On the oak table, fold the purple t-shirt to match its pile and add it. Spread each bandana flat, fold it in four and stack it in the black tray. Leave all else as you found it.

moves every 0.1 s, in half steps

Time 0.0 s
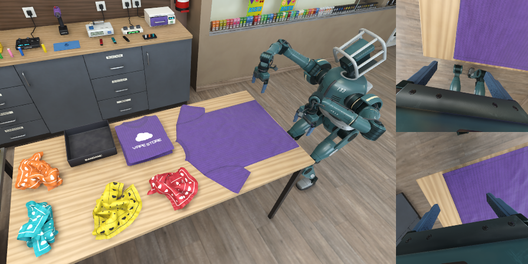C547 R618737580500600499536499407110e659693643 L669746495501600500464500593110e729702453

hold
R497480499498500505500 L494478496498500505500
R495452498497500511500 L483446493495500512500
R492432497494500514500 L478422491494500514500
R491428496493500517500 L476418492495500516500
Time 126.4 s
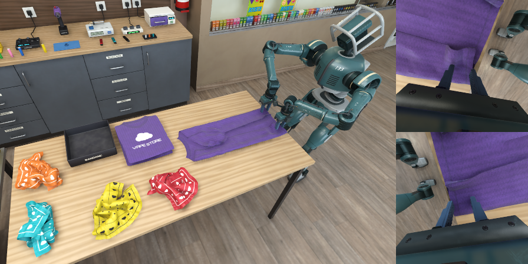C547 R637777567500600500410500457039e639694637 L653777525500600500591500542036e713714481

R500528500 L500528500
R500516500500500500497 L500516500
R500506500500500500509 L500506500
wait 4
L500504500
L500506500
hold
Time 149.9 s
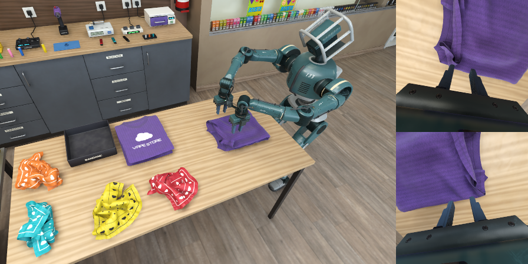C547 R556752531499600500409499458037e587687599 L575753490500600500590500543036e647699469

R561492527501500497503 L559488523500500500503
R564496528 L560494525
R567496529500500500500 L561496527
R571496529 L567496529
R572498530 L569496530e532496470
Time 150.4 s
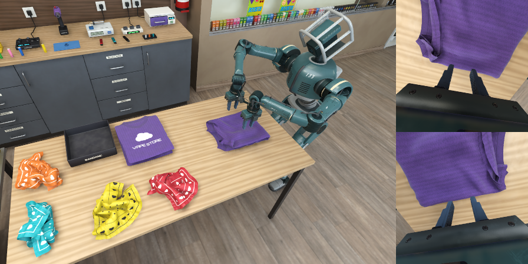C547 R574750539499600500409499458040e586682613 L592750498499600500590501543039e656699459

R573498532 L568496528e529494474
R573498532502500499503 L568498528499500498503e527494477
R572500530 L567500531
R569500530e505484522 L567498531
R565498530499500498500e505486522 L564498528
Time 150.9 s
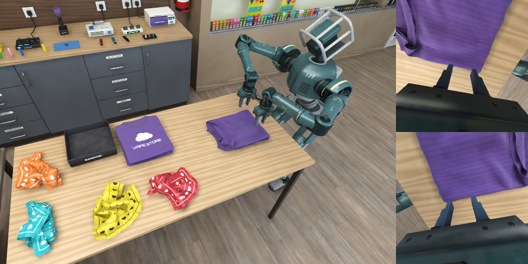C547 R594750547499600500409499458043e587678621 L611750506500600499590501543042e663698453

R564500528e505488518 L560500525
R558500526 L555500524
R552500523 L549500522502500499503
R529500512 L529500512
R509500504 L509502504
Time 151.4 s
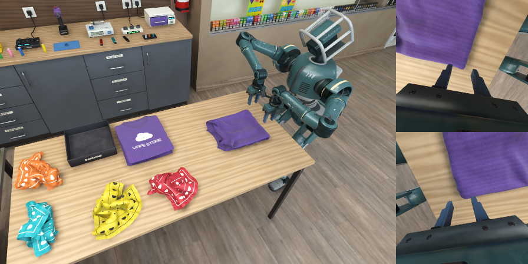C547 R608749554500600500409500458043e588675624 L625749512500600500590500543045e667698450

R500500500
hold
hold
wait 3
L501498502
hold
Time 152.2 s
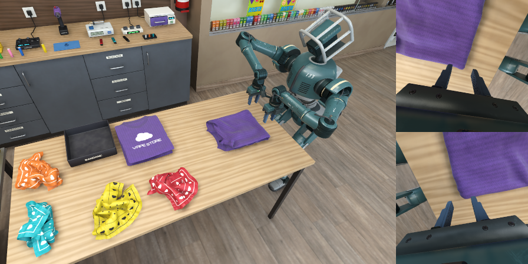C547 R608749554500600500409500458043e588675624 L625749512500600500590500543045e666698450

hold
hold
R503512501499500503500 L504512503499502503500
R505524504498500505500 L507524505498500505500
R505532506496500506500 L507534505496500506500
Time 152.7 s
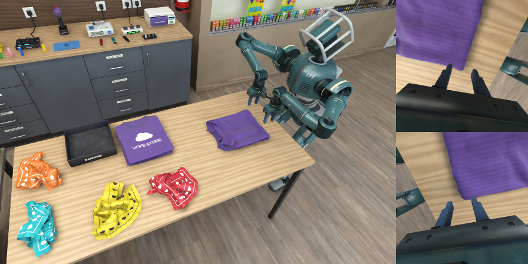C547 R608753554497600499409497458043e588676624 L626753513498600499590503543045e667699450

R505536504496500506500 L506538508497500508500
R506542504497500508500 L506542508496500509500
R506544504496500509500 L505544506496500509500
R505544504496500509500 L505546506496500509500
R502546504496500509500 L503546505496500509500
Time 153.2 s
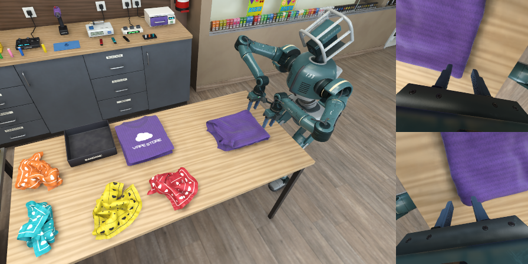C547 R610764555490599495410489458043e586681622 L627765515490599495590512542045e666705451

R501546502496500506500e496518484 L502546504498500505500
R500546500 L500546500499500503500
R500542500 L500544500
R500538500 L500540500e501516502
R500534500 L500534500e499510503
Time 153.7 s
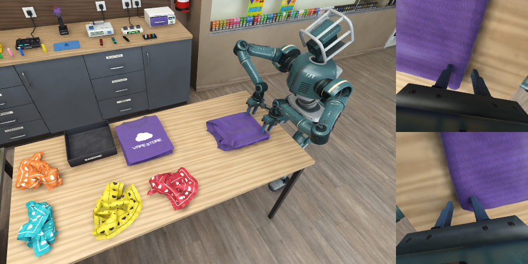C547 R610776555488599494410487458043e585687619 L627777515488599494590514542045e666711451

R500528500 L500530500
R501518502 L500518500
hold
R501502502500500500500
hold
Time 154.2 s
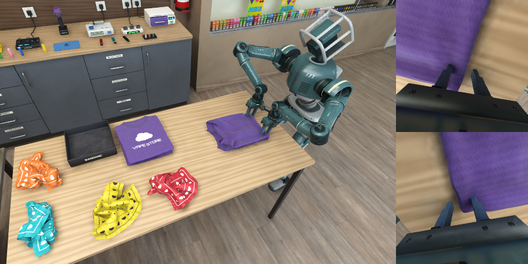C547 R610779555487599494410486458043e585689618 L628780515487599494590514542045e666713452

hold
R500504500 L499502498
R500506500 L499504498
L500504500
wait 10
R498504501502500499497 L497502499500500500494
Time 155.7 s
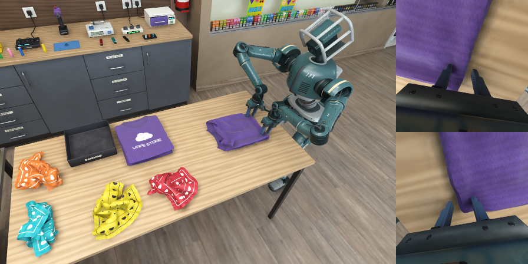C547 R610779555487599494410486458043e585690618 L627780515487599494590514542045e666713452

R498504501502500499493 L497502499500500500490
R497502499 L496502497
R498502501501500497495 L497502499502500499495
R498504501 L497502499
R498504501502500499494 L499502498501500497494
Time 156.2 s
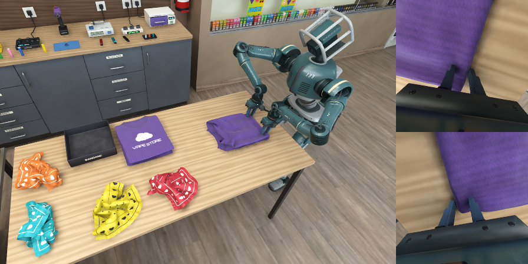C547 R609779555487599494410486458031e585690618 L627780514487599494590515542031e667713452

R498504501 L497502499
R498504501502500499495 L497502499500500500495
R498504501 L497502499
R498504501501500497494 L499504498499498498495
R497504499 L496504497
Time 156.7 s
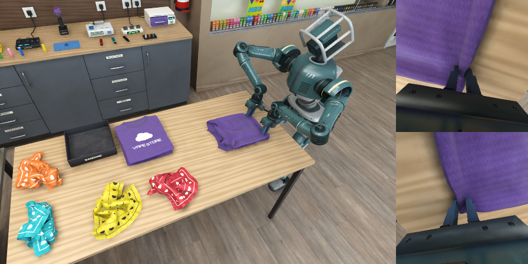C547 R608779555487599494410485458018e585689618 L626779514487599494590515542018e666713452

R497506499501500497495 L497504499502500499495
R497504499500500500500 L497504499
R498504501500500500495 L498504496500500500495
R498506501 L496504497499500498500
R496506500502500499495 L496504497499500498495
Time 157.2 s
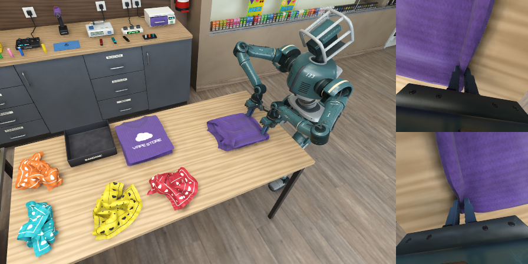C547 R608779554487599493411485458012e585689618 L625779514487599494590514542011e666713452

L496504497
R495504498 L496506497
R495504498 L496506497
R495504498 L495506496
R496504500
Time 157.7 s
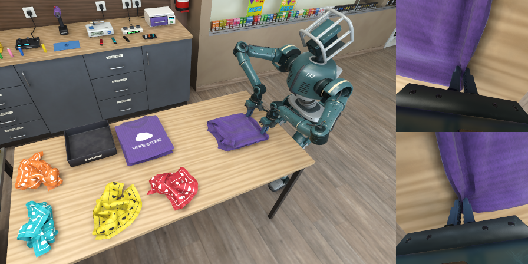C547 R607778554487599494411486458008e585689618 L624779513487599494590514542009e666712452

hold
hold
hold
R493492499 L496492497
R489476497 L493478495
R488466495 L493470495
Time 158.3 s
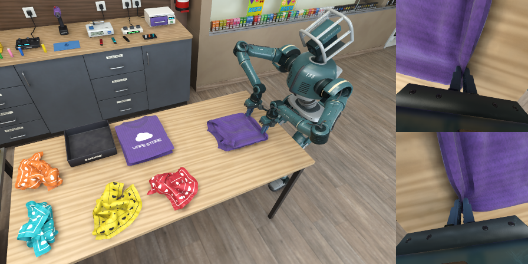C547 R606776554487599494410486458007e585688618 L623777513487599494590514542007e666711452

R490462494 L493464495
R488460495 L491460496
R487458496e505472511 L489458497
R487456493e506470508 L488456495
R487454493e505474511 L487454493
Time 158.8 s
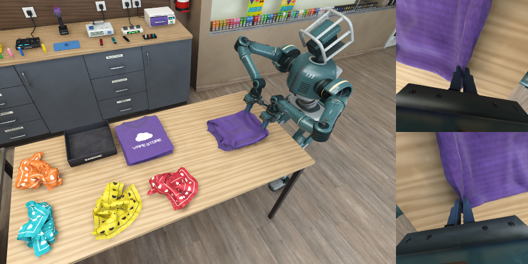C547 R603765552487599494411486458007e586681621 L621766512487599494590514542007e666706451

R485452492e505476511 L486452491
R483450493e507476510 L486450494498500501500
R482450491498500501500e507476510 L485448492
R480448492 L482448491499500503500
R480446492 L481448489
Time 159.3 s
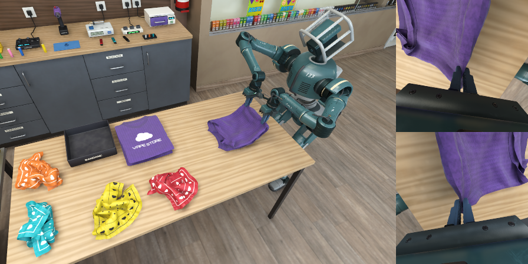C547 R598751550486599493411485458007e588675624 L616752510486599493590515542007e665698451

R479446490501502502500 L479446490
R479444490 L479444490498500501500
R480444492499500503500 L479444490
R478442491 L478442489
R479442490 L481442489499500503500e500466504
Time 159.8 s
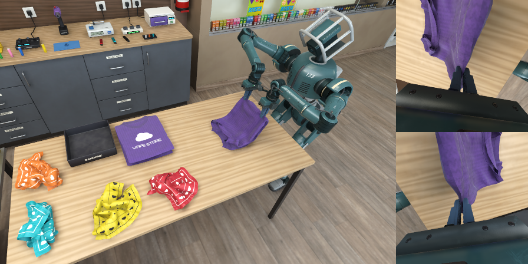C547 R592736547485599493411483458007e590669625 L611736507486599493589516542007e664691452

R480442492 L482442491
R482442491499500503500e512474501 L482442491
R482440491 L482440491497500504500
R483442493498500505500 L485440492
R483442493498500505500 L485442492498500505500
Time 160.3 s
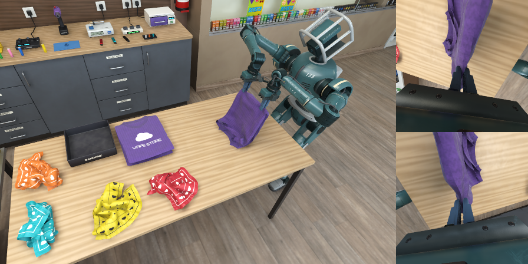C547 R587719545483598492411481458007e593663625 L606720504483598492589519542007e663683454

R485442492498500505500 L485444492496500506500
R486444494498500505500 L486446491496500505500
R486446494498500505500 L487446493497500504500e505460511
R486446494498500505500 L487446496498500505500e511450512
R487448493498500505500 L488448495496500506500e506460512
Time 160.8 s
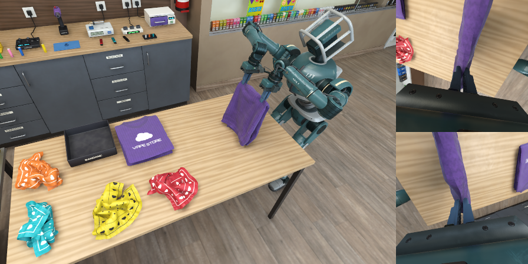C547 R583704543478597490412476459007e596658624 L602705503478597490588524541007e664673457

R488450495497500504500 L488450495e502472513
R487452496497500504500 L488452495497500504500e502474513
R488454495498500505500 L489454497498500505500e506468512
R491456496498500505500 L491456496498500505500e511464512
R491458496497500504500 L493460495497500504500e507470514
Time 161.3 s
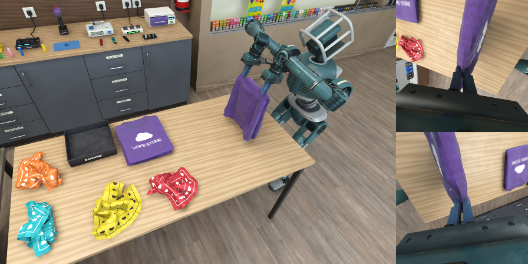C547 R580691542474596488413472459007e598654622 L599692501474596488587528541007e665664461

R492462497497500504500 L494462496497500504500e502478513
R492466497 L492464497
R494468496499500503500 L494468496499500503500
R496480497 L496482497499500503500
hold
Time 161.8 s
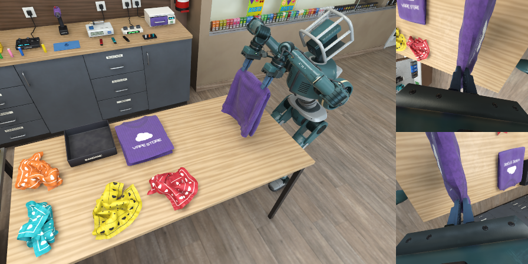C547 R578682541472595487414469459007e600651620 L597683500472595487586531540007e665660464

hold
hold
hold
hold
hold
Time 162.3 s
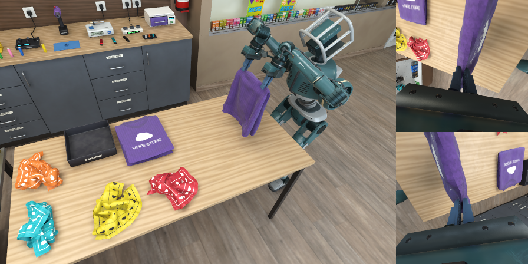C547 R578682541472595487414469459007e600651620 L597683500472595487586531540007e665660464

hold
hold
hold
hold
hold
hold
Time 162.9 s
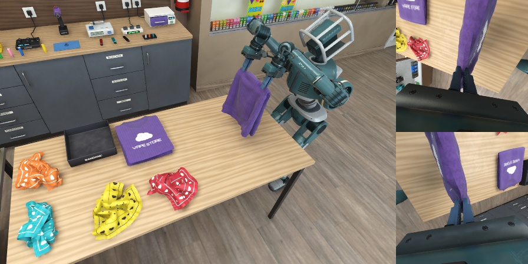C547 R578682541472595487414469459007e600651620 L597683500472595487586531540007e665660464

R513498507 L514498506501500497500e512486501
R528498515501500497500 L529498512e522478500
R539496518502500495500 L538496517502500495500e521482498
R541496519504500494500 L543496518504500494500e516488496
R544498520504502494500 L546498519504500494500e521484496
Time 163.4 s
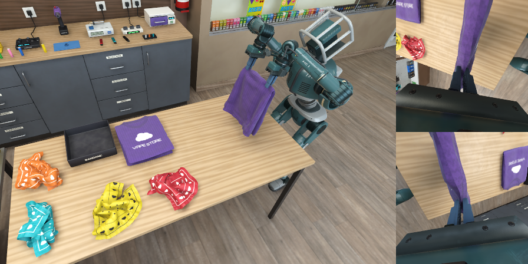C547 R585682544475596488413473459007e601650623 L605683504475596489587527541007e670657463

R549498522504502494500 L549498522502500495500e527478500
R553496524504500491500e511490517 L553496524503500492500e522480500
R554496526504500491500e512488519 L554496526504500491500e517488498
R554498526504500491500 L553496524504500491500e516492496
R556496525503500492500 L555498524503500492500
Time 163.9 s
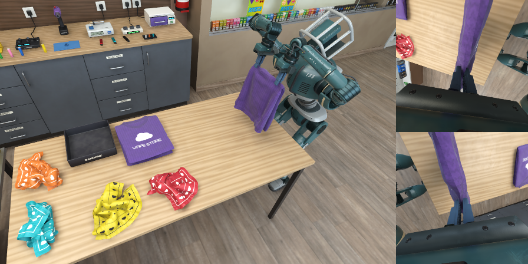C547 R600681551482598492411480459007e604648628 L619682510482598492589520541007e676652463

R556496525503500492500 L558496524503500492500
R554496526505500493500 L556496525503500492500
R551498525505500493500 L553498524503500492500
R549498522503500492500 L549498522503498492500
R547498521503500492500 L546498519504498494500e515490499
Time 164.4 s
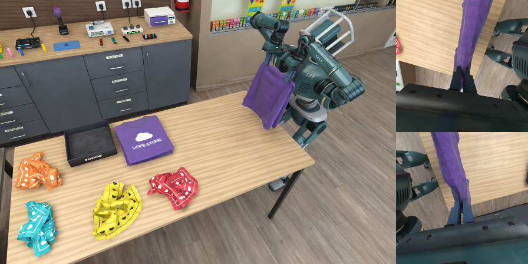C547 R614680558489599495410488458007e606646632 L633681517489599494590512542007e679651462

R542496521504500494500 L541498519504500494500e515490499
R538496517504500494500 L538498517504500494500e510492502
R530498514 L532498515502500495500
R518500509 L518498509
hold
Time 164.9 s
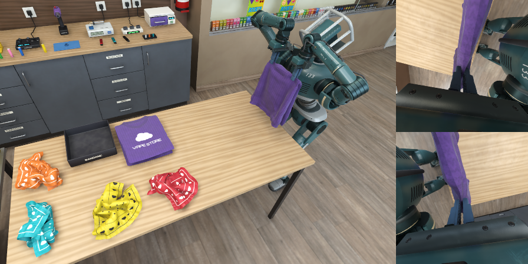C547 R623680562493600497410492458007e608645634 L643681522493600497590508543007e682649462

hold
R500500500502500499500
hold
hold
hold
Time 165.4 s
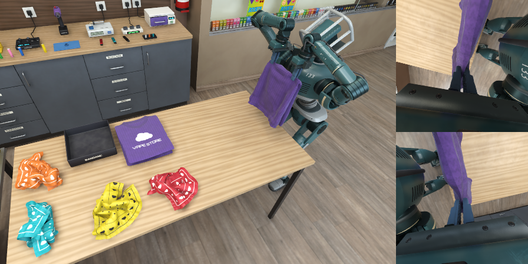C547 R623680562493600497410493458007e608645634 L642680522493600497590508542007e682649462

B498498500
B496495500
B493491500
R499498503 B491487500
B488482500
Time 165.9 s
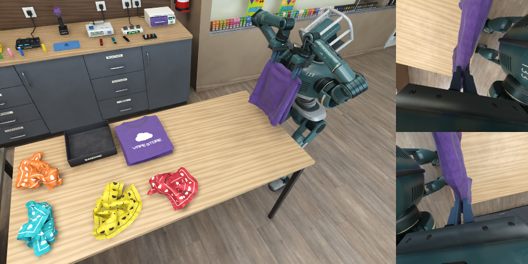C547 R624680566493600497410493458007e609645638 L643681526493600497590507542007e683649467

B485478500
B482475501
B480473501
B479470500
B477467500
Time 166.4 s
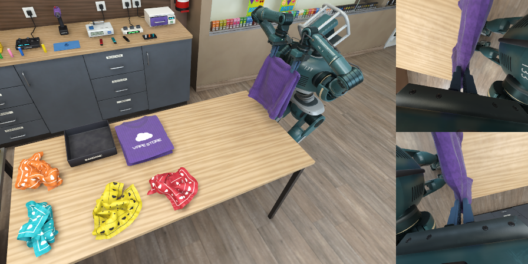C547 R627680583493600497410493458007e612645655 L647681543493600497590508543007e686649483

B476465500
B475464501
B474463501
B474462500
B474462500
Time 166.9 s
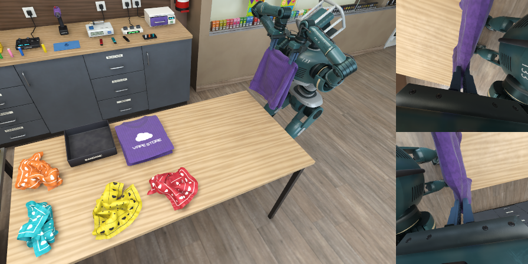C547 R631680607493600497410493458007e616645679 L651681567493600497590508543007e690649507

B474463501
B474464501
B475465500
B477467500
B479470500
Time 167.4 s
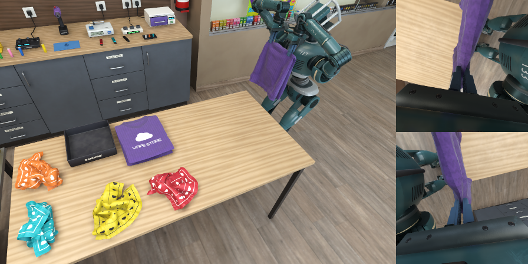C547 R636680631493600497410493457007e620645702 L655680591493600497590508543007e694649531

B481472500
B482475501
B485478501
B487482500
B490486500
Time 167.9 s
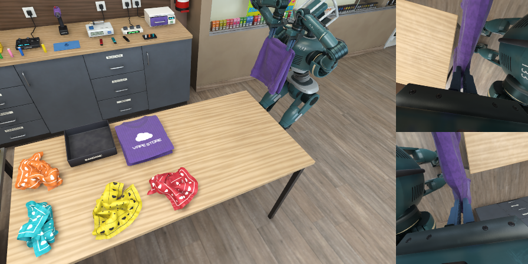C547 R638680646493600497410493457007e622645718 L658680606493600497590508543007e697649547

B493490500
B496494500
hold
B500499502
B500497505
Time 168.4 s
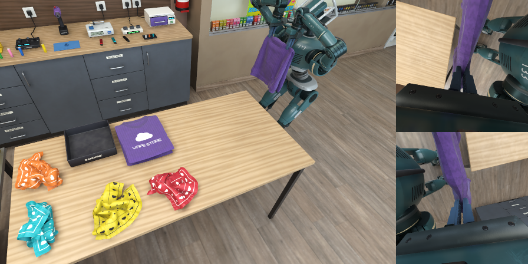C547 R639680650493600497410493457007e623645722 L658681609493600497590508543007e698649550

B500494508
B500492511
B499490514
B499488516
B499486519
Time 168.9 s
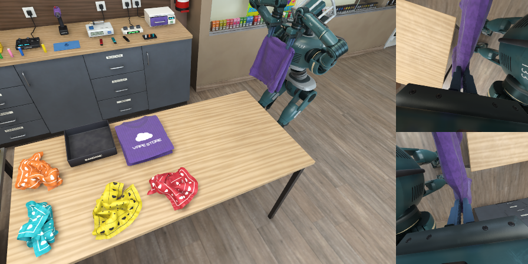C547 R638680651493600497412493453007e618645722 L659681611493600496588508547007e701649554

B500483522
B500481525
B499480528
B499479530
B499477533
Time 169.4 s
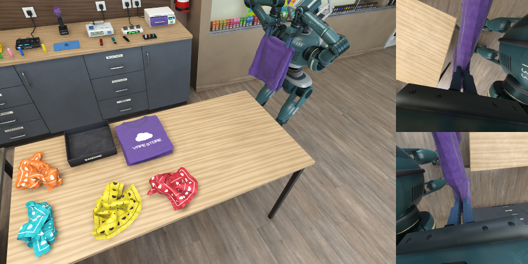C547 R635680653494600496417493445007e608645721 L660681616494600496583508556007e707649563

B500474535
L500500500 B500472537
B500471539
B499470541
B499469543
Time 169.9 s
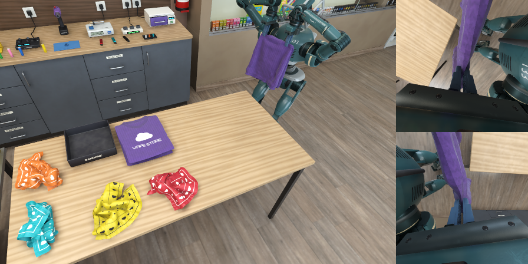C547 R629680655494600496426493433007e594645719 L660681622494600495574508567007e715649577

B499468545
B500466547
B500465549
B500464550
B500463551
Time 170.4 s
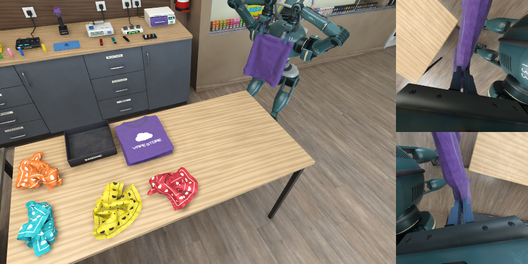C547 R623680657495600495439493421007e576645713 L659681630496600494561508579007e721649595

R500500500 B500462552
B500461553
B500461554
B499461554
L500500500502500499500 B499460555
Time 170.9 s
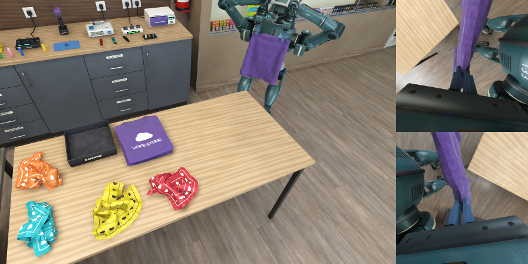C547 R616680657497600494457493410007e558645703 L656681638497600493543507590007e724649617

B500460555
B500460555
B500460555
B500460556
B500460555
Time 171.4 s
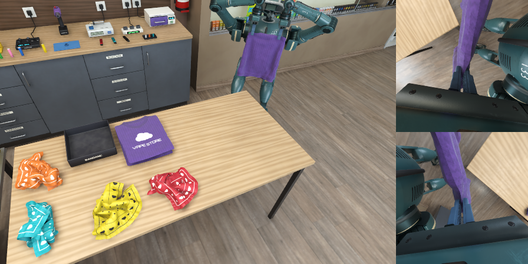C547 R608680657498600493477493403007e542645689 L652681646498600493523507597007e723649640

B500460554
B500461553
B500462553
B500462552
B499463551
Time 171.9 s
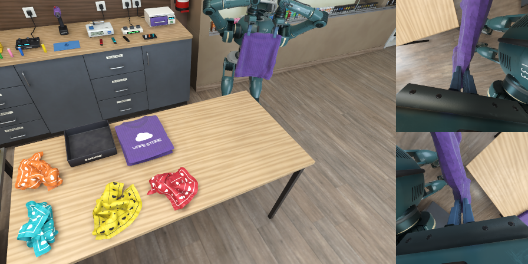C547 R601680654499600493497493400007e530645672 L646681653500600493503507600007e716649661

B499464549
B500465548
B500466547
B500468545
B499469543
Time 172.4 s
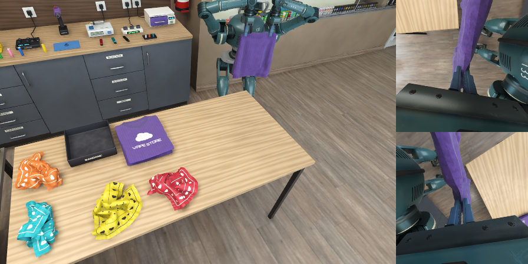C547 R595680650501600493515493401007e522645656 L639681658501600493485507599007e707649678

B499470541
B500472539
B500474536
B499475534
B499477532
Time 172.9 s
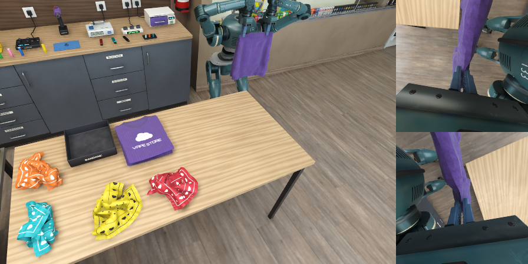C547 R591680647502600493529493405007e517645642 L634681661502600494471507595007e698649691

B499478530
B500480527
B500482524
B500485521
B499487519
